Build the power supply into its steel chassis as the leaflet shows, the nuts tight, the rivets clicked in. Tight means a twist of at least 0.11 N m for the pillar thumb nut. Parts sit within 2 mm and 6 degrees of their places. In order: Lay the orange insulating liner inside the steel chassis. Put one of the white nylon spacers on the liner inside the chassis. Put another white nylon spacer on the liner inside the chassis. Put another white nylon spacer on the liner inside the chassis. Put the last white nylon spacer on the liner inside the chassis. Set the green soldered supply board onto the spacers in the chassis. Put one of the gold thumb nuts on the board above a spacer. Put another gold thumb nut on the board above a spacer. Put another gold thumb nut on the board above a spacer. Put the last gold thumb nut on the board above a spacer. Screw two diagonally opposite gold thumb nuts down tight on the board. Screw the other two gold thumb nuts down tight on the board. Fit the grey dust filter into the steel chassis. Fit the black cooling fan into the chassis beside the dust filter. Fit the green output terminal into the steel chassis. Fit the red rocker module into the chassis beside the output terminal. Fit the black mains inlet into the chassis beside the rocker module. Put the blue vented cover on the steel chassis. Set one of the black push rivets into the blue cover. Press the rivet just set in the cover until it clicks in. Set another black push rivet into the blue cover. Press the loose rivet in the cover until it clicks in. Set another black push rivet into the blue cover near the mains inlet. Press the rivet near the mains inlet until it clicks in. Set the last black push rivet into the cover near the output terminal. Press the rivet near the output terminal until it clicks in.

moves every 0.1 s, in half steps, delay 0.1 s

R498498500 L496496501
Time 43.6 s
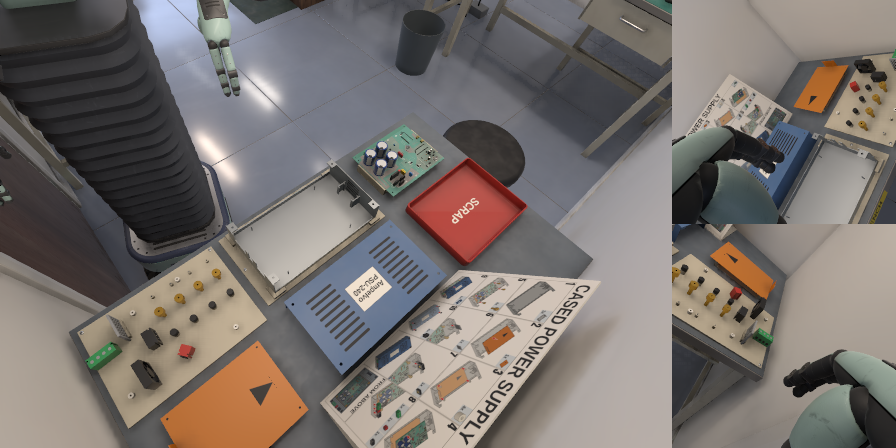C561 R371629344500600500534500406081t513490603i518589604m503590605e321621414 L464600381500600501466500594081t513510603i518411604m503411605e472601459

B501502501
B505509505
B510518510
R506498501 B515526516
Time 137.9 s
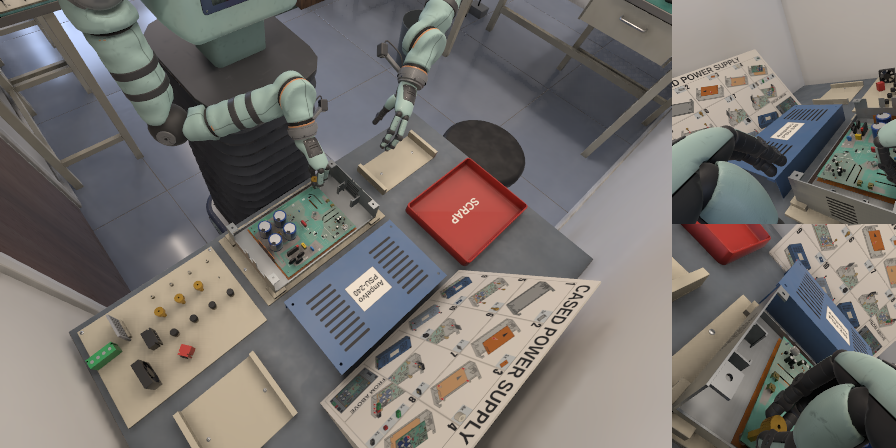C561 R506668376495600496550499413009t513528604i517549605m503549605e424646393 L542643390454586478488518598078t512506604i518416605m503415606e584578484

Rt502507498m501495498
Rt501502499i500498499m500498499
R500500502t500499500i500501500m500501500
R500500502500498500500t500499500m500501500
R498498502t500498500i500502500m500502500
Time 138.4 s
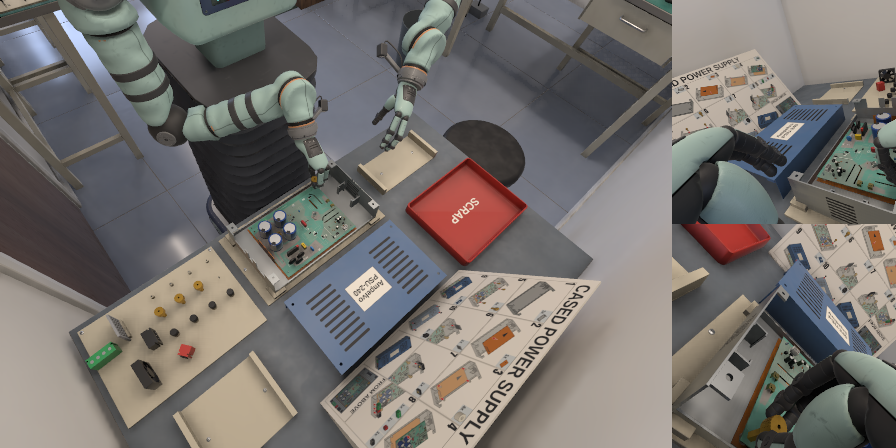C561 R506669375495600496550499413010t513527604i517550605m503550605e424646393 L542643390454586478488518598078t512506604i518416605m503415606e584578484

R498492500500498500500t500498500i500503500m500502500
R496462499t500494500i500507500m500507499
R490434492500498500500t500494500i500508500m500509499
R469444469502490498500m501507500
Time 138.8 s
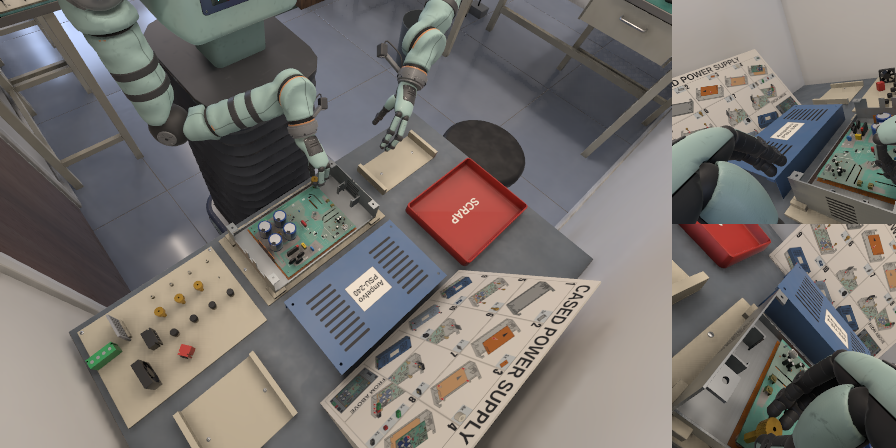C561 R505663375495600496551499414019t512523604i517555605m503555605e426646395 L542643390454586478488518598078t512506604i518416605m503415606e584578484

R446466444502482498500m501503500e452500455
R435484430500480500500e429494422
R432496424502478500500e417484413
R430498424502478500500e408474419
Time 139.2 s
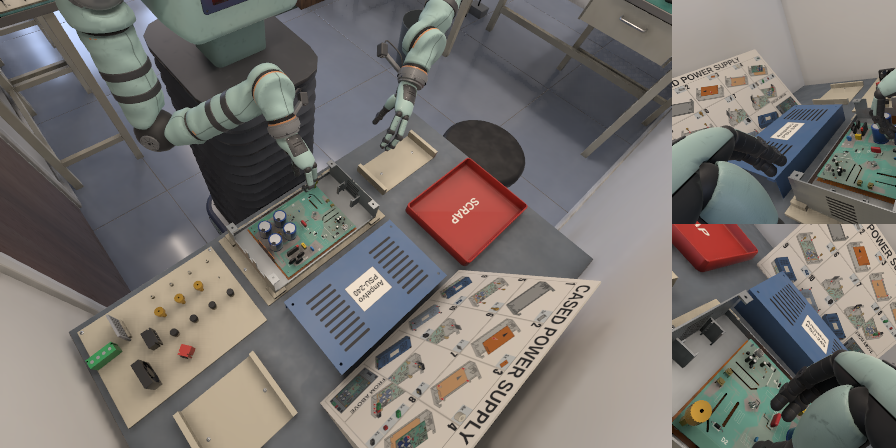C561 R496657365496600496560499420027t512520604i517559605m504560605e416646386 L542643391454586478488518598078t512506604i518416605m503415606e584578484

R430498426502478500500e405462425
R432498428502478500500e402450430
R432498426502480500500
R432498426502480500500
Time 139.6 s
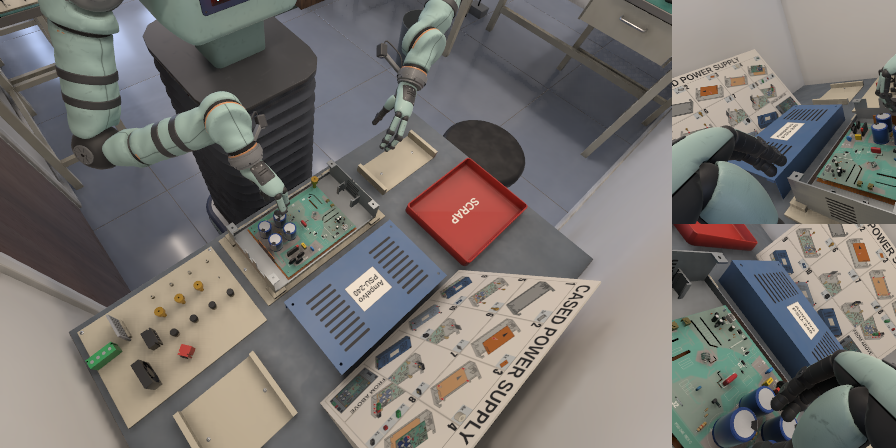C561 R481657349497600497574500432027t512519604i517559605m504560605e395638369 L542643390454586478488518598078t512506604i518416605m503415606e584578484

R432498426502478498500
R430498426502478498500
R432496426502478500500
R432496428502478500500
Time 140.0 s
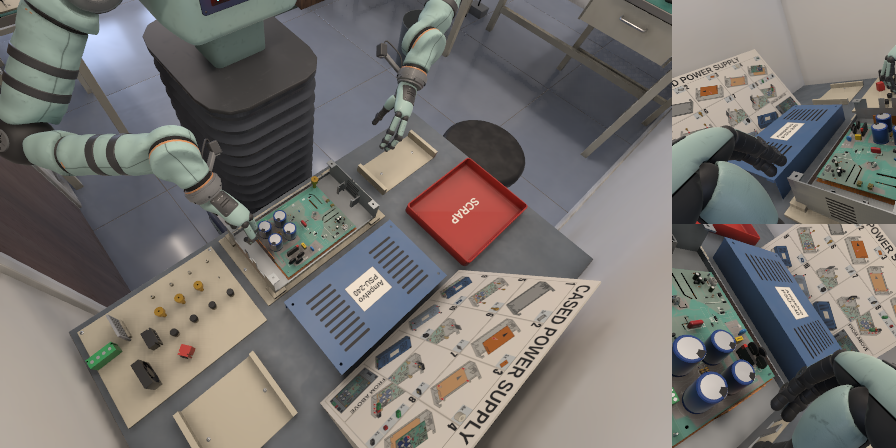C561 R466657332499600498584500445027t512519604i517559605m504560605e375622360 L541643390454586478488518598078t512506604i518416605m503415606e584578484

R432498428502478498500
R435502430502480498500e467442488
R442506436500482500500
R463522460500488500500
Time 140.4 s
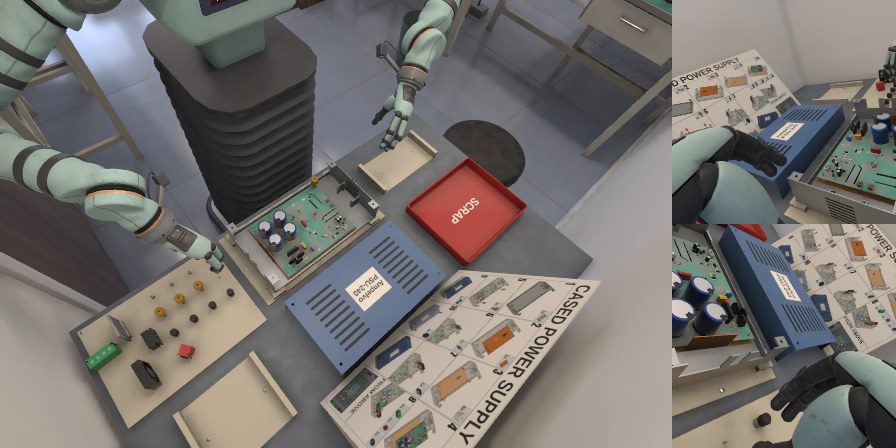C561 R451657316500600500592500460027t512519604i517559605m504560605e364606355 L541643390454586478488518598078t512506604i518416605m503415606e584578484

R487532486
R498522500
hold
hold
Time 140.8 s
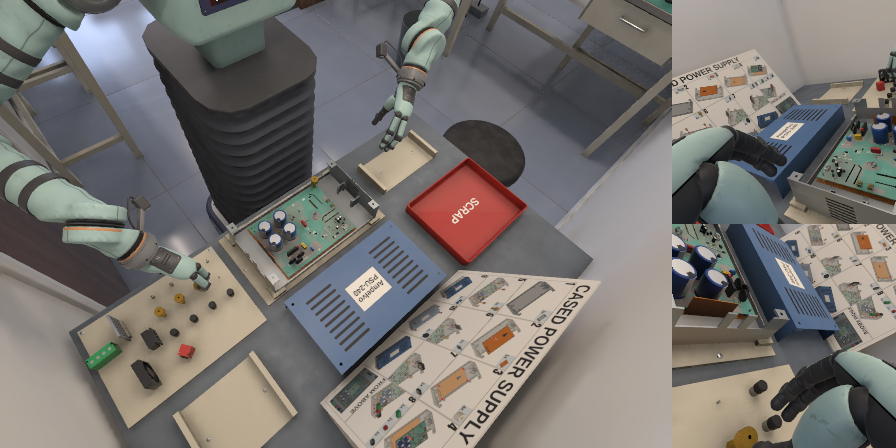C561 R446663310500600500594500465027t512519604i517559605m504560605e364605355 L541643390454586478488518598078t512506604i518416605m503415606e584578484

hold
hold
hold
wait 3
R502518502500498500500
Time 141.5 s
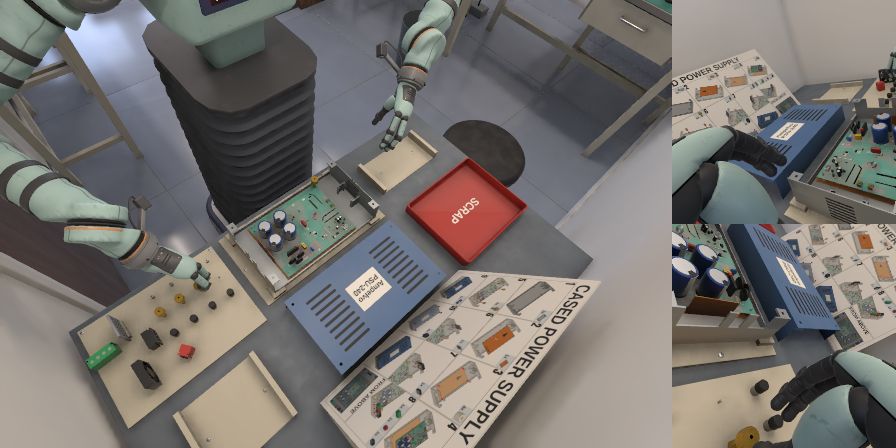C561 R446663310500600500594500465027t512519604i517559605m504560605e364605356 L541643390454586478488518598078t512506604i518416605m503415606e584578484

R502536502
R500536500
R498530502498500500500
R498516502
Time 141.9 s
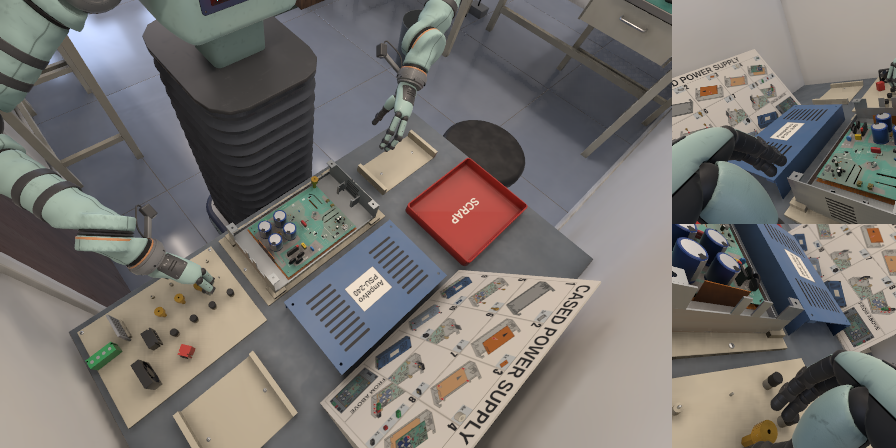C561 R447671310500600500594500466027t512519604i517559605m504560605e366610357 L541643390454586478488518598078t512506604i518416605m503415606e584578484

hold
hold
hold
Rt500505500i500495500m500495500
hold
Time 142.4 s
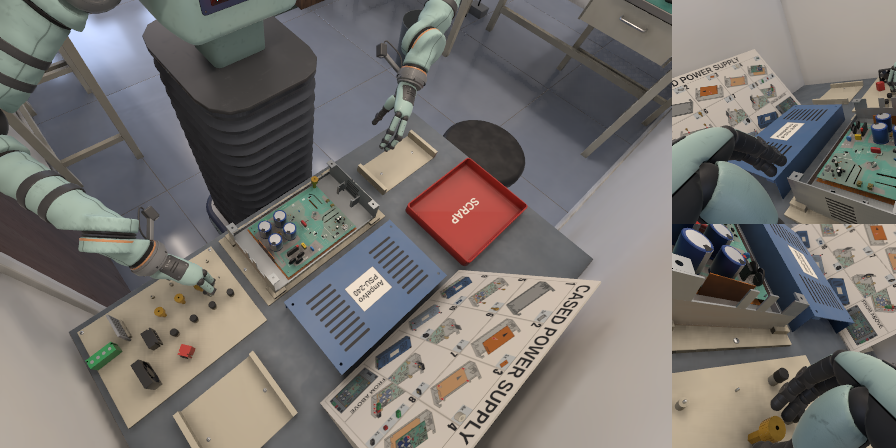C561 R447672310500600500594500466027t512519604i517559605m504559605e366610357 L541643390454586478488518598078t512506604i518416605m503415606e584578484

Ri500495500
Rt500504500i500494500m500495500
Rt500503500i500494500m500495500
Rt500503500i500494500
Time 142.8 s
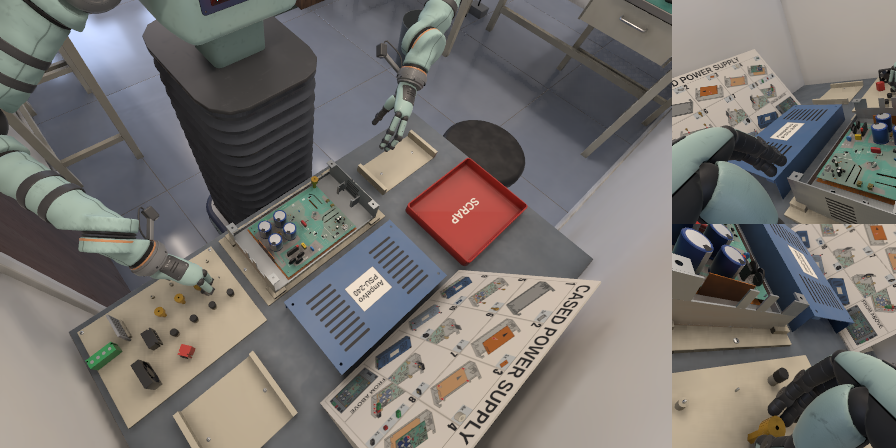C561 R447672310500600500594500466014t513525604i517552606m504552605e366610357 L541643390454586478488518598078t512506604i518416605m503415606e584578484

Rt500504500i500494500m500495500
Rt500499500i500499500m500495500
Rt500502500i500497499m499500500
Rt501507498i500495498m500500499
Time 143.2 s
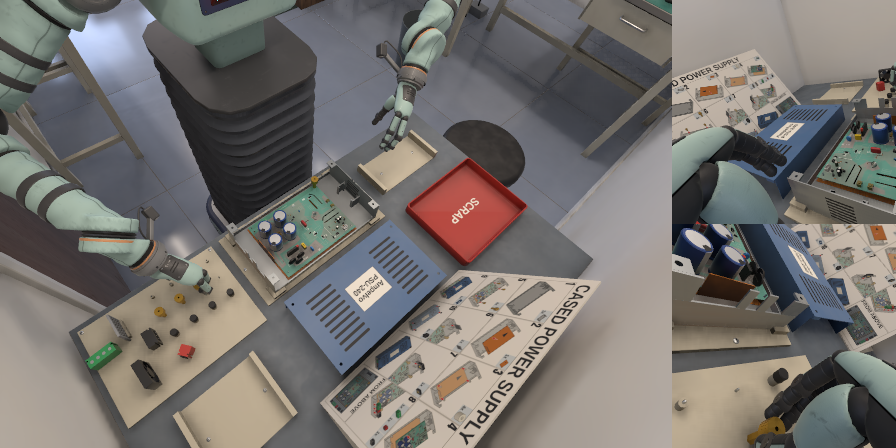C561 R447672310500600500594500466012t512525605i518549606m504549606e366610357 L541643390454586478488518598078t512506604i518416605m503415606e584578484

Rt501510497i500494498m500500499
Ri500495498m500498499
Ri499494498m500497499
Rm500496499
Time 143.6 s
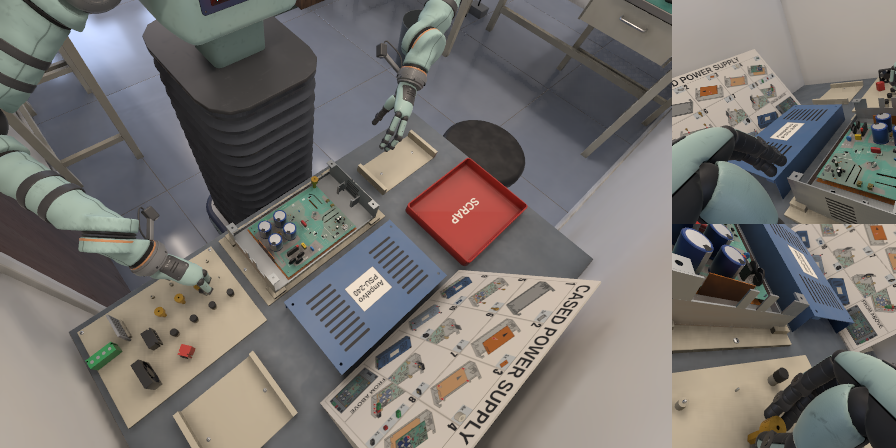C561 R447672310500600500594500466009t513527604i518548606m503550605e366610357 L541643390454586478488518598078t512506604i518416605m503415606e584578484

Ri499493498
Rt501508498
Rt501509498
hold
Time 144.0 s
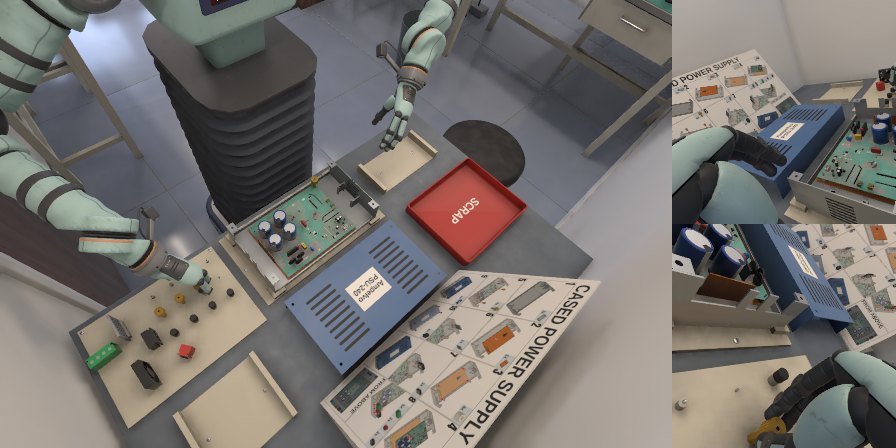C561 R447672310500600500594500466009t513527604i517548606m503549605e366610357 L541643390454586478488518598078t512506604i518416605m503415606e584578484

hold
Rt501510497
R500482500
R500452500
R500432502i500493497
R503426505m500496498e487462486
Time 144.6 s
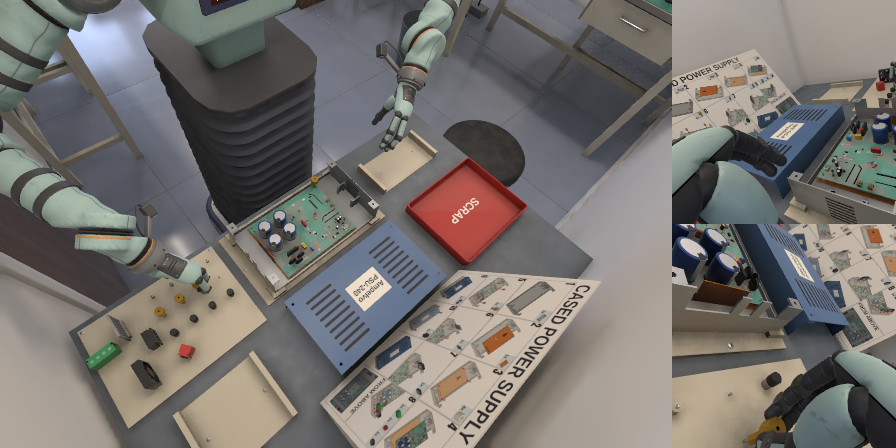C561 R447667310500600500594500466009t513527604i518548606m503549605e365608356 L541643390454586478488518598078t512506604i518416605m503415606e584578484

R519432513500490500500t500511497i499492497e500470480
R546446525500472500500e520482467
R568464535500456500500e543502459
R586482542502446500500e563522457
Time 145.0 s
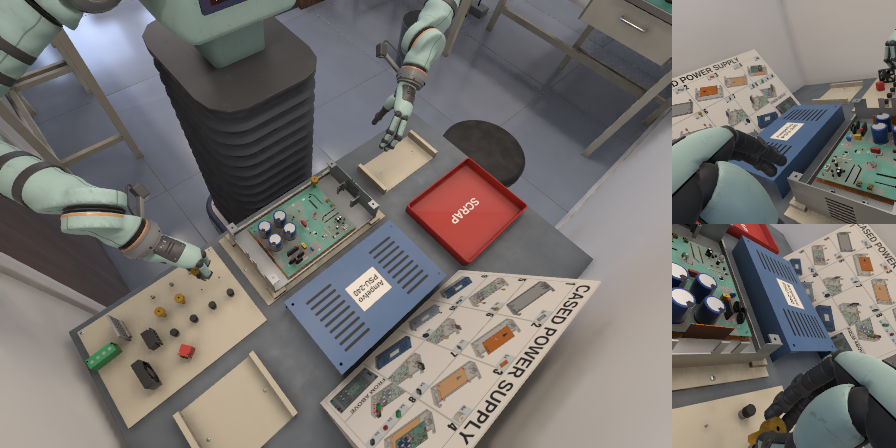C561 R452653313500600499597500475009t512527604i517548605m503549605e365601351 L541643390455586478488518598078t512506604i518416605m503415606e584578484

R593492546502444500500
R596496550500442500500
R594496552500442498500
R594496550500444498500
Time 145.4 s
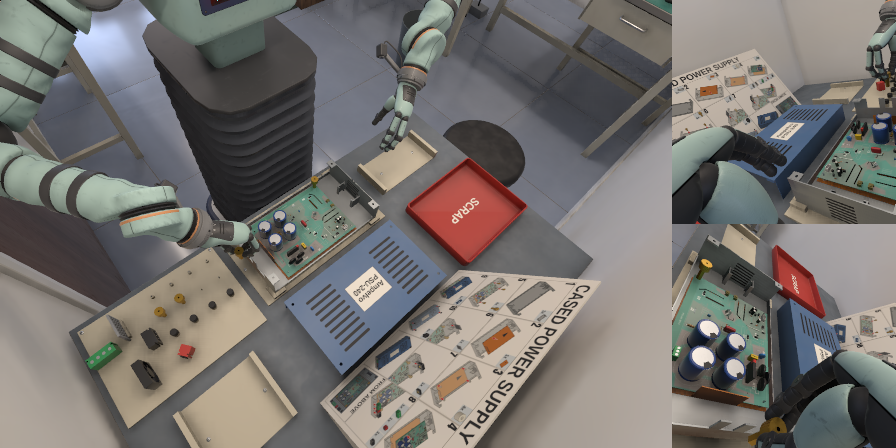C561 R474652324499600499597501523009t512527604i517547605m503549605e387608339 L541643390455586478488518598078t512506604i518416605m503415606e584578484

R594496550502444500500
R593496548502442500500
R593496548500442498500
R593496548500444498500e628508497
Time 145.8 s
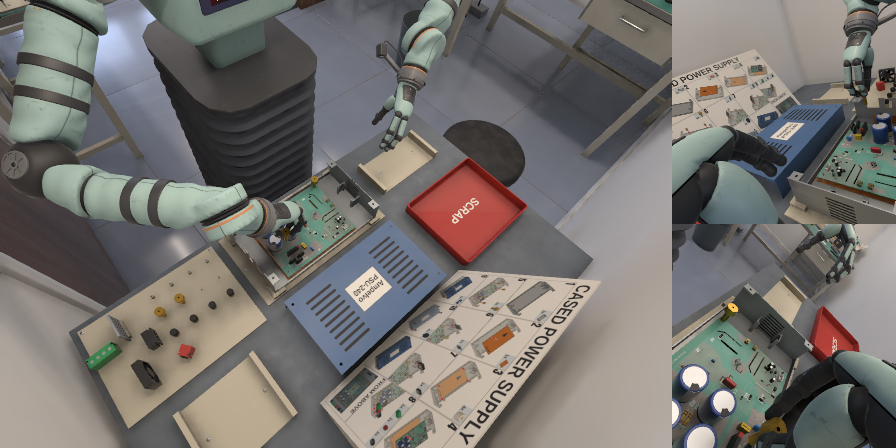C561 R496652334500600500578500562009t512527604i517547605m503549605e412610334 L541643390455586478488518598078t512506604i518416605m503415606e584578484

R593496548500444500500e632500506
R594496550500444500500e636488515
R585502546498448498500
R571514539498454498500
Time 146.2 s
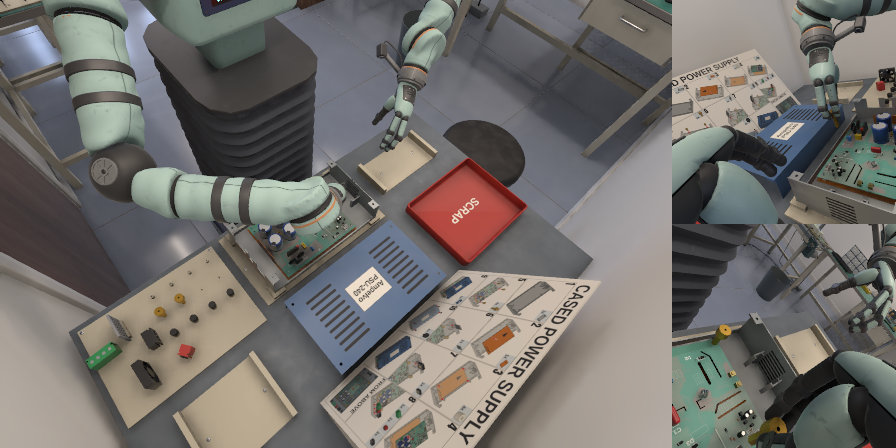C561 R515652343500600501549500587009t512527604i517547605m503549605e435610335 L542643390454586478488518598078t512506604i518416605m503415606e584578484

R548530527500468500500
R523544514
R505548503500498498500
R496548499
